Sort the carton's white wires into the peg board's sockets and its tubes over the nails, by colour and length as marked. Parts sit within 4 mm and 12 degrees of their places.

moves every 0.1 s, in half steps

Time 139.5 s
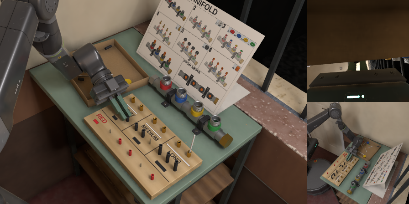C546 R491707426557543430578500563018e436605424

hold
R497498499
R491486510
R483472523503500501500
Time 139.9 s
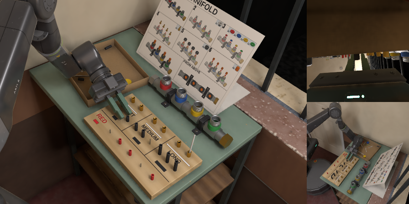C546 R490705428557544430578500563019e435604424

R478462538509504501500
R475458552515508499500
R476462554523514500500
R479468553530518499500
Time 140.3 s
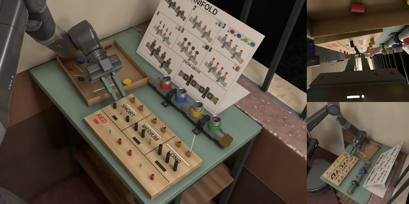C546 R484697440551553433582491556019e431599422

R484472553532520501500
R483474556532520501481
R483474558530520501500
R484476560530520501500
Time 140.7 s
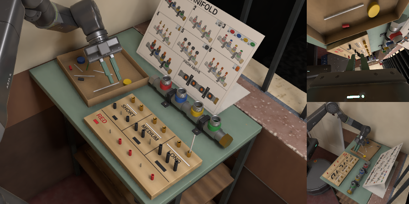C546 R481692451543567439589481542016e431595420

R485478561532522501500
R485480561530522501500
R485482561530522501500
R487484563530522501500
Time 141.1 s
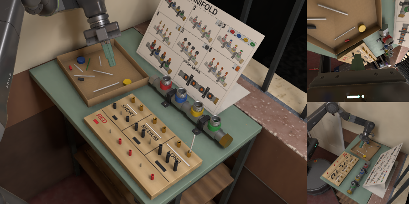C546 R477688465533580450594474520000e431595420

R487486563529522502500
R487488563529524504500
R488490564529524504500
R489492562529522504500
